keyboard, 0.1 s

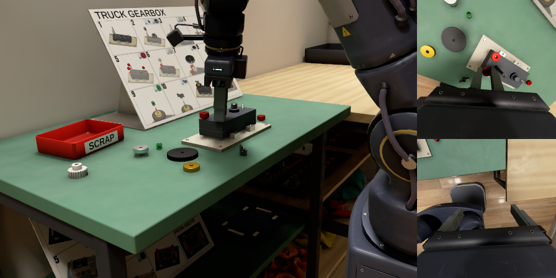R 383 46 946, 0 100 0, 62 0 78, 110. L 17 196 775, -5 98 19, 18 -18 97, 19. Camera 263, -1 31 95, 100 3 0

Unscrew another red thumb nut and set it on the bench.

L> i1 q12 l3 x7
